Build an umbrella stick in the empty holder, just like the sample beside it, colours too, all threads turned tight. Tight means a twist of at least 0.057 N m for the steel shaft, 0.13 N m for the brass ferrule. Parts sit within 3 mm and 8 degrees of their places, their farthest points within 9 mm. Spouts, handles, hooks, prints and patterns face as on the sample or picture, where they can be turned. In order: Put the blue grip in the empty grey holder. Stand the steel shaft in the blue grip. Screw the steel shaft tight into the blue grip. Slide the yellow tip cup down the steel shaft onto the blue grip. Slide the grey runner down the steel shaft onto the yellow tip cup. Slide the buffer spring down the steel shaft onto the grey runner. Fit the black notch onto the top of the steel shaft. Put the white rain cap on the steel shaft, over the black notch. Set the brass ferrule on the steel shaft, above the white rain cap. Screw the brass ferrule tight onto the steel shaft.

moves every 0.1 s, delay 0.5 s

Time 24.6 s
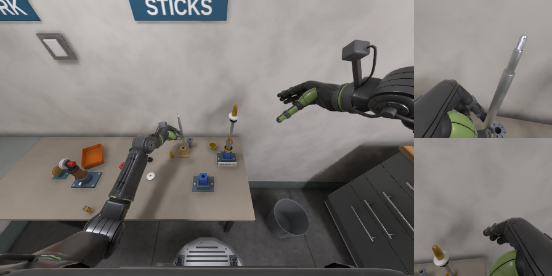C549 R556567338437574523534499594096t515488623i521606624m504606625r487607622l472604602e632551253 L470638374570567525534500406000t515465624i516442626m507456566r491460558l479460553e428623264 E500549

L514486467500507500500
L518489458500509500500
L520491453500510500500r500498499
L521492453500510499500
L522493452500511499500
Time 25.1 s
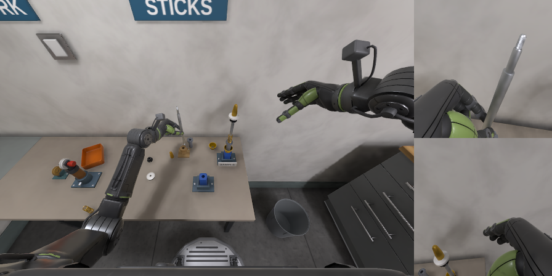C549 R556567338437574523534499594096t515488623i521606624m504606625r487607622l472604602e632551253 L472625369570567523531500405001t515465624i516442626m507455563r490459557l479459552e426623264 E500549

L522493452500511500500
L519493457500509500500
R499499499 L516494463499508499500
L511496473499506499500
L507497484500504500500
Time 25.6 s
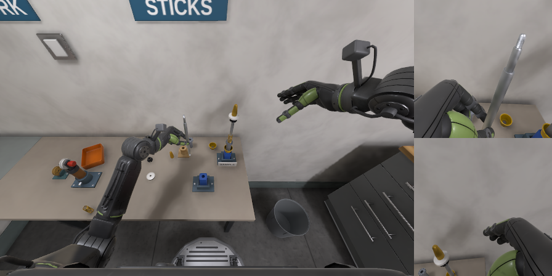C549 R556567338437574523534499594096t515488623i521606624m504606625r487607622l472604602e632551253 L482620346573567512515501401001t515465624i516442626m507455563r490457556l478458551e423626252 E500549

L503498493
hold
L499499499
hold
hold
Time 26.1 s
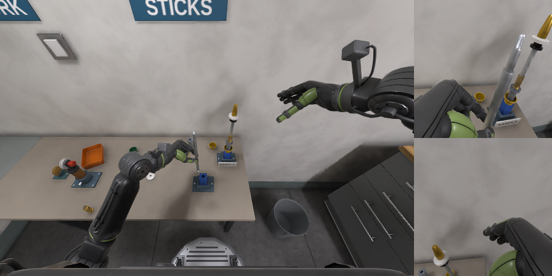C549 R556567339437574523534499594096t515488623i521606624m504606625r487607622l472604602e632551253 L491618326574567501501500400001t515465624i516442626m507455563r490457556l478458551e422627244 E500549

hold
L501499498
L504500497
L507501495500501500500
L509502495
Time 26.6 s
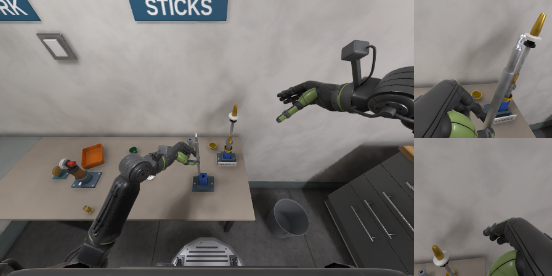C549 R556567339437574523534499594096t515488623i521606624m504606625r487607622l472604602e632551253 L492617325574567501500501400001t515465624i516442626m507455563r490457556l478458551e422627244 E500549

L507502496
L503503497
L501503498
hold
L499500499
hold
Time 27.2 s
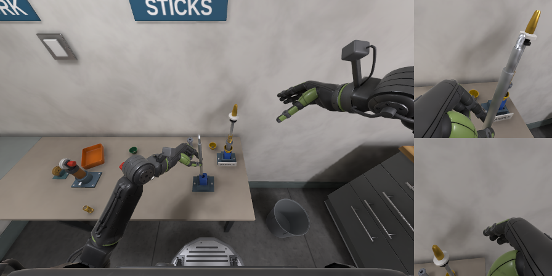C549 R556567339437574523534499594096t515488623i521606624m504606625r487607622l472604602e632551253 L495618324574567500499501400001t515465624i516442626m507455563r490457556l478458551e424628243 E500549

hold
hold
hold
L499500499
L499501499501500500500
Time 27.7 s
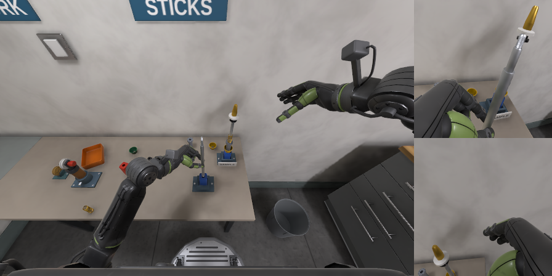C549 R556567339437574523534499594096t515488623i521606624m504606625r487607622l472604602e632551253 L496620323574567500500501400001t515465624i516442626m507455563r490457556l478458551e424628243 E500549

L499503499
L499504499
L499504499
L499503499
L499502499
hold
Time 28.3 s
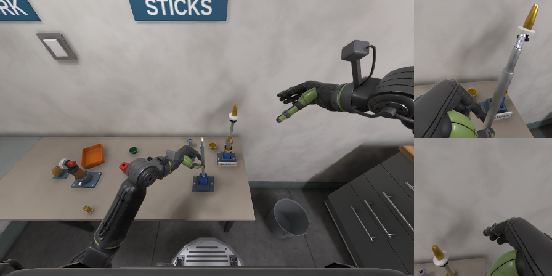C549 R556567339437574523534499594096t515488623i521606624m504606625r487607622l472604602e632551253 L496621323574567501500501400001t515465624i516442626m507455563r490457556l478458551e424628242 E500549

hold
hold
Lt502490497i501510496
Lt501502501i500495501m499503509r500500501
Lt500523503i501481503m498494539r500501502l500501501
L499500499t499535502i505462501m498462559r500502505l501501504
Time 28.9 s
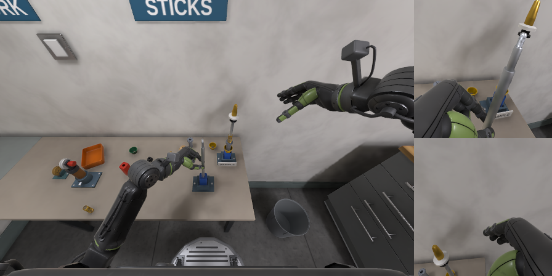C549 R556567339437574523534499594096t515488623i521606624m504606625r487607622l472604602e632551253 L496622324574567501500502400001t515465624i516442626m507455563r490457556l478458551e424628241 E500549

Lt500540498i505465499m498439550r500502505l501502506
L499499499t500527496i505476497m501444524r500502508l501502507
Lt500516496i504484496
Lm502488500
Ll500500501
hold
